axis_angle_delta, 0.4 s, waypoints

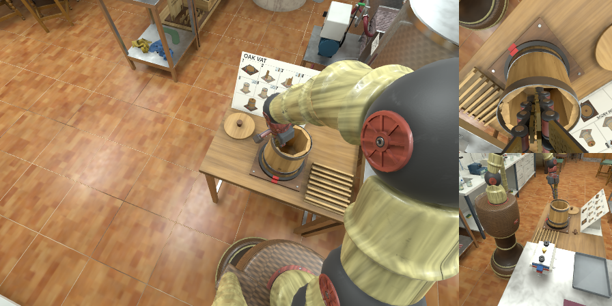R 470 267 1044, 26 -14 -96, 48 88 0, 0. Base. Camera 30 229 1761, 37 23 -90, 53 -85 0

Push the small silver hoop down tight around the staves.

position: -1.1 0.6 -0.8; rotation: 0.22 -0.59 0.78 0.2
base: 0.0 0.0 0.0
